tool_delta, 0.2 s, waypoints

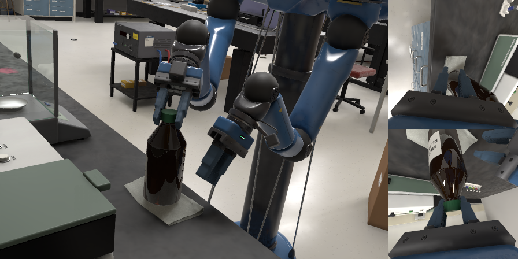R -19 293 760, -15 64 -75, 98 0 -20, 35. L 79 413 760, -44 81 -39, -64 -58 -50, 26. Camera 492, 4 38 92, 99 -12 0

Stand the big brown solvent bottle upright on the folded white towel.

R504500502500501500525 L500500499
